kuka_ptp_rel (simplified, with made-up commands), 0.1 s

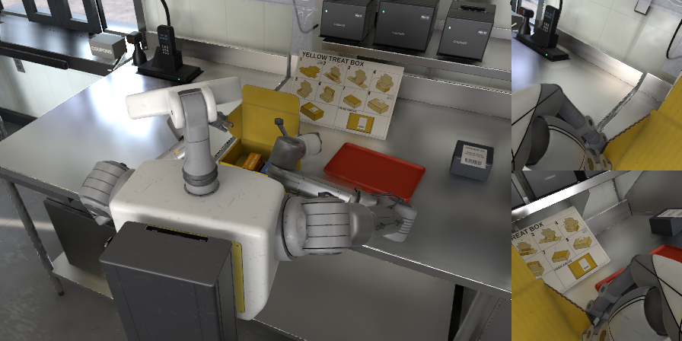R joints 47 36 -61 130 -5 -108 148, 624 -92 165, 70 43 -57, 52 -85 0, 0, tips 17 43 134, 26 59 137, 7 56 135, -11 48 129. L joints 28 36 -29 126 9 -76 110, 669 163 167, 50 -65 -57, -79 -61 0, 0, tips 17 -43 135, 26 -59 137, 6 -56 134, -11 -48 129. Torso joints 734. Base. Camera -537 -279 973, 75 22 -62, 27 -96 -1

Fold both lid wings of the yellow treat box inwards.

R: PTP_REL {A1 0.02, A2 -0.07, A3 0.00, A4 0.00, A5 -0.01, A6 -0.07, A7 -0.01}
R: GRIP(0.4)
R: SET_index({index_x 0.0, index_y -0.5, index_z -1.1})
R: SET_middle({middle_x 0.0, middle_y 1.7, middle_z 0.9})
